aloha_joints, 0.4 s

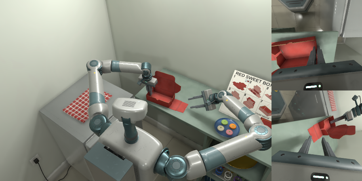R joints 100 41 -106 97 -41 44 -120, 628 -48 77, -2 78 -63, 47 56 68, 46. L joints 107 49 -107 110 93 -79 64, 603 274 27, 12 1 -99, -8 100 0, 5. Torso joints 629. Base. Camera -424 -481 1316, 54 47 -70, 58 -81 -9
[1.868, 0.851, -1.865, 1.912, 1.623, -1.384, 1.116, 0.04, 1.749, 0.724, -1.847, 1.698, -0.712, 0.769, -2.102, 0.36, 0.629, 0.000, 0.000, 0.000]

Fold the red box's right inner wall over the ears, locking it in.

[1.961, 0.843, -1.833, 1.882, 1.719, -1.464, 1.084, 0.00, 1.686, 0.752, -1.769, 1.718, -0.817, 0.779, -2.406, 0.36, 0.629, 0.000, 0.000, 0.000]
